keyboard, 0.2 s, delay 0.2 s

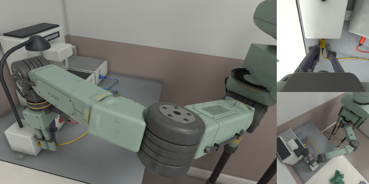R -243 455 397, 0 100 0, 21 0 98, 17. Base. Camera 503, 4 53 85, 100 -8 0

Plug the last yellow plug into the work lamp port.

> a3 x8
